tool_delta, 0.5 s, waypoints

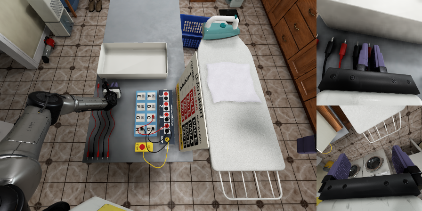R 417 373 19, 0 100 0, 96 0 -30, 94. L -285 827 459, -1 46 89, 100 0 2, 10. Head 17 69. Camera 850, 0 93 36, 100 0 0

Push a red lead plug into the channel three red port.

R500500500 L578591401509448472490 E501500
